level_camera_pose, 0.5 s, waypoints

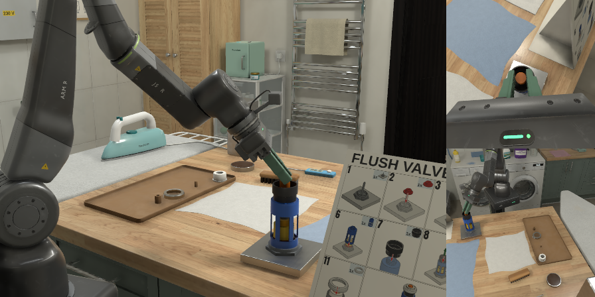R 125 347 1065, 62 78 -6, -10 1 -100, 20. Base. Camera 1395, 0 26 97, 100 1 0
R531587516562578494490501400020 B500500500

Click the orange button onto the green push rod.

R531587516560579494490500400010
